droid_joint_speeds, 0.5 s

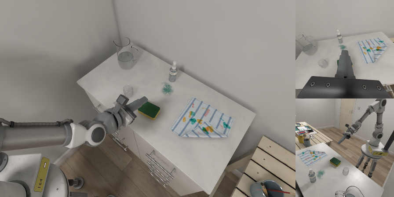R joints -8 16 14 124 130 27 46, 518 295 204, 60 66 -46, 63 -74 -23, 0. Torso joints 237. Camera 525 -33 724, 1 54 -84, 100 -7 -3

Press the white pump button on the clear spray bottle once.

[-0.56, 0.41, -0.17, -0.72, 0.43, -0.61, -0.30, 1.00, 0.000]
